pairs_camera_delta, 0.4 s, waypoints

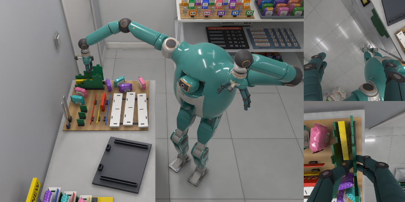R -440 -208 2153, 1 69 72, 1 -72 69, 0, tips 0 -9 144, 12 8 146, -12 8 146. L 373 -11 1408, 1 69 73, -76 -47 45, 126, tips 0 75 145, 12 -74 147, -12 -74 147. Base. Camera 1543, -1 -69 -73

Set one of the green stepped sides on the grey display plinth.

R: position x=+10 y=-59 z=-89 rotation rx=-0.2 ry=-3.6 rz=-4.3 thumb thumb_x=+0 thumb_y=+27 thumb_z=-17 index index_x=+0 index_y=-22 index_z=-12 middle middle_x=+0 middle_y=-22 middle_z=-12 | L: position x=+0 y=+0 z=+0 | base forward=+0 left=+0 turn_left=+0.0
